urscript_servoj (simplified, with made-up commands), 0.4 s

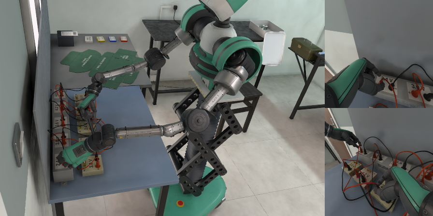R joints 42 6 -29 51 66 -51 -6, 589 24 63, -23 60 -76, 93 35 0, 0, tips 18 40 123, 17 53 124, 7 45 63, -10 42 57, -22 41 51. L joints 46 26 -28 52 45 -38 44, 711 277 112, 31 -54 -78, -86 -51 2, 10, tips 15 -29 124, 15 -65 126, 6 -43 74, -10 -40 66, -22 -39 60. Torso joints 340. Base. Camera 677 1140 972, -29 -76 -58, -95 28 12
right: servoj([0.7316, 0.1010, -0.5144, 0.8971, 1.1546, -0.8933, -0.0981])
right: rq_move(255)
right: set_thumb([0.018, 0.040, 0.123])
right: set_index([0.017, 0.053, 0.124])
right: set_middle([0.007, 0.045, 0.063])
right: set_ring([-0.010, 0.042, 0.057])
right: set_little([-0.022, 0.041, 0.051])
left: servoj([0.8106, 0.4607, -0.4828, 0.9102, 0.7863, -0.6680, 0.7646])
left: rq_move(229)
left: set_thumb([0.015, -0.029, 0.124])
left: set_index([0.015, -0.065, 0.126])
left: set_middle([0.006, -0.043, 0.074])
left: set_ring([-0.010, -0.040, 0.066])
left: set_little([-0.022, -0.039, 0.060])
set_torso([0.340])
set_base([0.000, 0.000, 0.0000])

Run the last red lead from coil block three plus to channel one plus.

right: servoj([0.7383, 0.1235, -0.5470, 0.9237, 1.1686, -0.8958, -0.0623])
right: rq_move(224)
right: set_thumb([0.015, 0.028, 0.124])
right: set_index([0.015, 0.066, 0.125])
right: set_middle([0.006, 0.044, 0.072])
right: set_ring([-0.010, 0.040, 0.062])
right: set_little([-0.021, 0.040, 0.058])
left: servoj([0.8142, 0.4574, -0.4833, 0.8992, 0.7904, -0.6641, 0.7576])
left: set_index([0.015, -0.064, 0.126])
left: set_ring([-0.010, -0.040, 0.065])
left: set_little([-0.021, -0.039, 0.060])
set_torso([0.341])
set_base([0.000, 0.000, -0.0006])
